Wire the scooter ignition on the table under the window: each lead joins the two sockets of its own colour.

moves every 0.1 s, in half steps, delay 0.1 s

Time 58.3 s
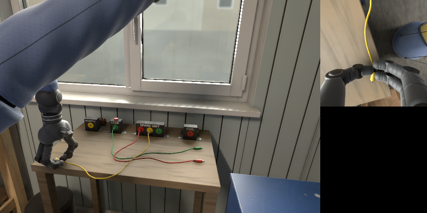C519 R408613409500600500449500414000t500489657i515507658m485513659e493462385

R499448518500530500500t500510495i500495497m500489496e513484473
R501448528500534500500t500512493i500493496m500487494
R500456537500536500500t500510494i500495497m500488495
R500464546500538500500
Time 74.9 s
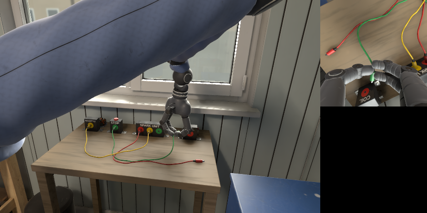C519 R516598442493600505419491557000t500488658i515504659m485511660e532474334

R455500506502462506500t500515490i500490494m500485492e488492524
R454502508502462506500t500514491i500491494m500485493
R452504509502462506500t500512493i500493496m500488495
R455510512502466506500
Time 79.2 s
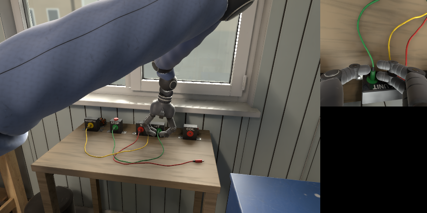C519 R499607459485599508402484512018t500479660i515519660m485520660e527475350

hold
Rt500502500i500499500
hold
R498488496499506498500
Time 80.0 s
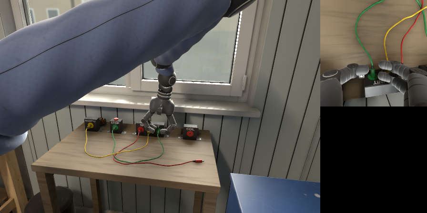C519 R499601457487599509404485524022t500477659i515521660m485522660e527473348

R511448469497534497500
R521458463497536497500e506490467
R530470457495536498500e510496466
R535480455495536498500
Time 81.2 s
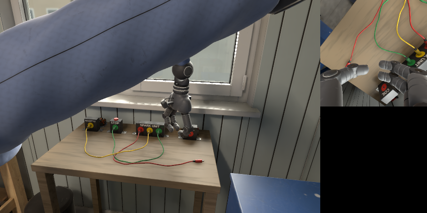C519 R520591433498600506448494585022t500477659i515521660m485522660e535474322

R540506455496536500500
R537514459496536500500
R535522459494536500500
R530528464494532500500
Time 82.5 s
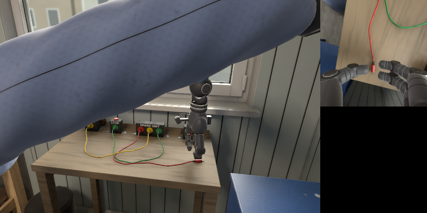C519 R536603416500600500493500600022t500477659i515521660m485522660e540481312

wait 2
R499510498e503508507
R499524498e505514511
R498532496
R500532496
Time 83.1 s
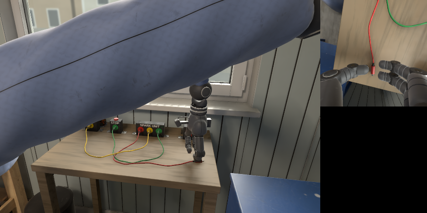C519 R536606416500600500492500600022t500477659i515521660m485522660e540482313

R499528498
R497522499
R497518499
R498514496
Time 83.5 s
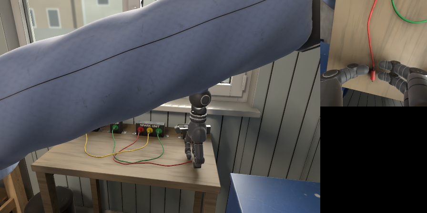C519 R536613416500600500493500600022t500477659i515521660m485522660e542486314

R498506496
hold
Ri500500501
Rm500500501
hold
Rt500499501
Ri500501501
hold
Rt500503501i500497501m500496501
Rt500504501i500496501
Ri500495500m500495500
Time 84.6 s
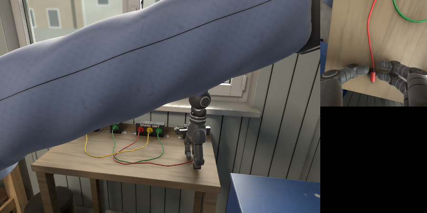C519 R536614416500600501493500600021t500477658i515521660m485521660e542486314

Rt500504500i500495500m500495500
Ri500495500m500495500
Rt500503501i500496501m500496501
Rt500503501i500496501m500496501
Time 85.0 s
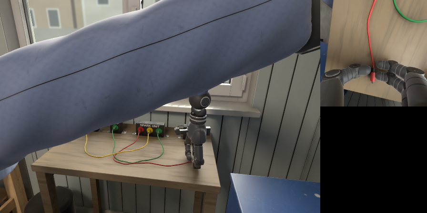C519 R537614416500600500493500600010t500482658i515515659m485515659e542486314

Rt500503501i500496501m500496501
Rt500498500i500495500m500501500
Rt500498500i500495500m500501500
Rt500502499i500500499m500498499
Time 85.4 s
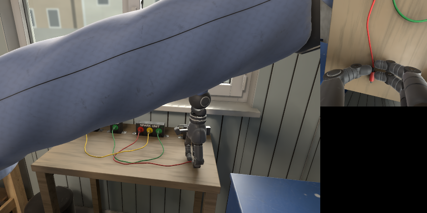C519 R537614416500600501493500600005t500484659i515511660m485512660e542486314

R498504496t500505499i500499499m500496499
Rt500508497i500497498m500494498
hold
Rm500494498
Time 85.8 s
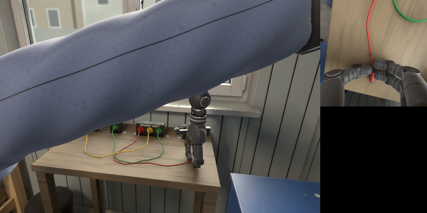C519 R537614416500600501492500600002t500486657i515508659m485512659e542487314

Rm500494499
Ri500497499
Rt500502500i500499500m500496500
Rt500501501m500497500
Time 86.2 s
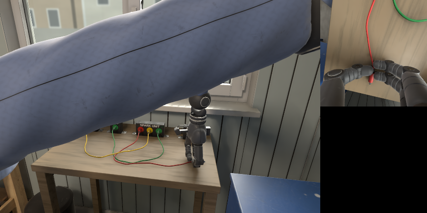C519 R537614416500600501492499600000t500488656i515508658m485511659e542486314

R498502496
R498496496
R498486496t500501500
R498476501501494502500i500499500
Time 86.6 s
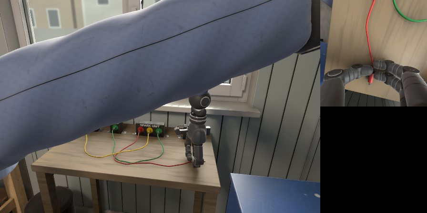C519 R537614416501600500492500600000t500487657i515508659m485511659e542486314

R497466503501484502500t500502500m500497499
R497464508500474500500t500503499i500498499
R498466510500466500500m500496498
R498470512500462500500m500497499
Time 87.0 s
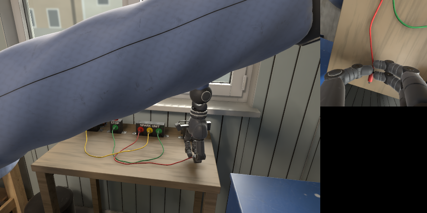C519 R536608417500600500482499598000t500487658i515508659m485510660e541483314

R499472513500460500500i500499500
R496474517500460500500e488482524
R498478520500462500500
R498482522502462499500i500498499
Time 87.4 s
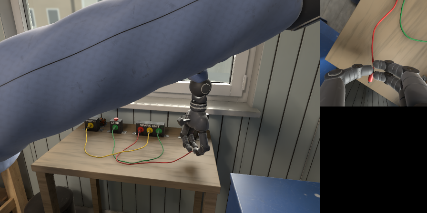C519 R536603420499600500454500589000t500487658i515508660m485510660e538479317

R497486523502462499500
R497490525502462499500
R496492528500462500500
R496496528500462500500
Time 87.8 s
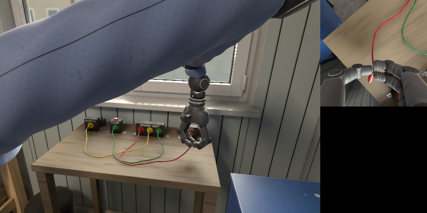C519 R536601426500600500431500572000t500487658i515508660m485510660e536476322

R496498528502460499500
R498500527502460499500e487492536
R497500525502462499500e486490538
R498500527502462499500
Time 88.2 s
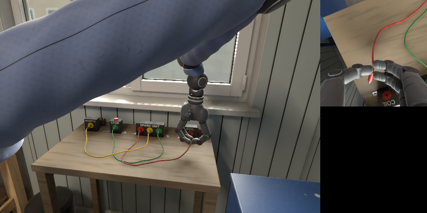C519 R535601432500600500413500549000t500487658i515508660m485510660e533473330

R500502526502462499500
R498504527502462499500
R499508524500466500500
R499512524500478500500
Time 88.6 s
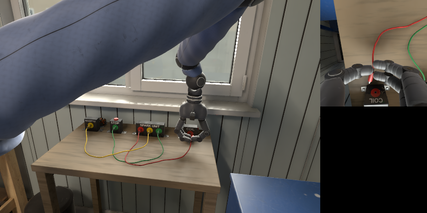C519 R535602439500600500402500522000t500487658i515508660m485510660e530470337

R498512522
R501506513
hold
R498496496503500501500
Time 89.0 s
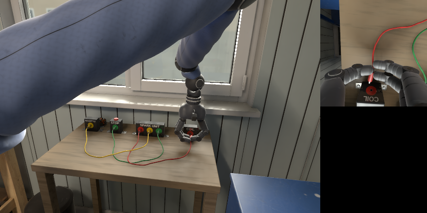C519 R535605444500600500401500512000t500487658i515508660m485510660e528471342

R497496497
hold
hold
hold
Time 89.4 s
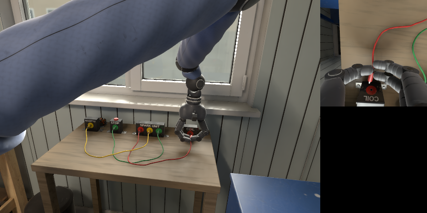C519 R535605444499600501401499512000t500487658i515508660m485510660e529472342

hold
R497494514506490498500
R497494529512480497500
R501498528
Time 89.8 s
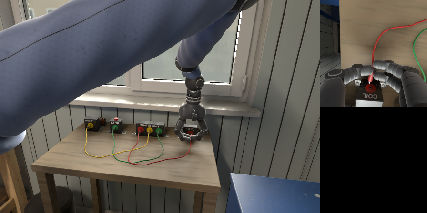C519 R535605446500600503400500507000t500487658i515508660m485510660e528472342

R502502516504496498500
R501504508
R499504503
R499502503
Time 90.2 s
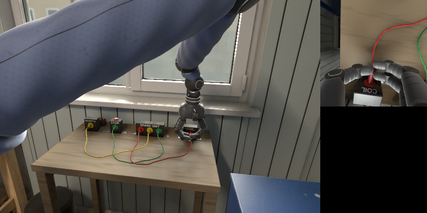C519 R536606450501600506400501503000t500487658i515508660m485510660e528472343

R500502504
R500500506t500504498m500496498
R500496506
R499494507t500505498i500497498m500495498
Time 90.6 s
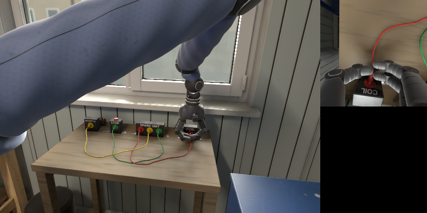C519 R536607451501600506400501503000t500487658i515507660m485510660e528473345

R499494509
R500494511t500505497i500496498m500494497
R501494513
R501494513t500506497i500496498m500493497
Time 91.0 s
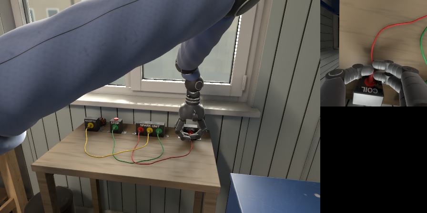C519 R536607452501600506400501503000t500488658i515506659m485510660e528474346

R502492514
Rt500507496i500495497m500492496
hold
Rt500508495i500495497m500491496
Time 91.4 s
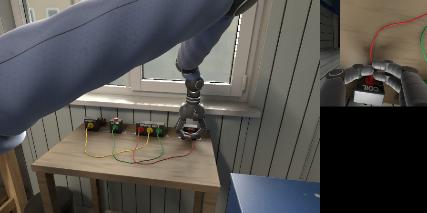C519 R536607453501600506400501503000t500488658i515506659m485511660e528474347

hold
Rt500509495i500494497m500490496
hold
R498496510t500510494m500489495
R498496512i500493496
R498496516t500511493m500488494
R498496516502502499500
hold
Rt500512492i500492495m500487493
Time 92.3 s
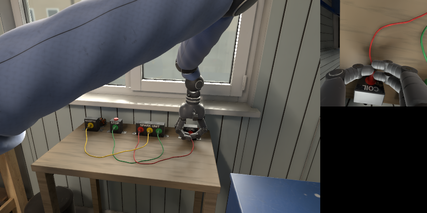C519 R536607453501600506400501504000t500488658i515505659m485510660e528474347

hold
Rt500513492m500486493
hold
Rt500514491i500491494
hold
Rt500515490i500490494m500485492
hold
R497496514
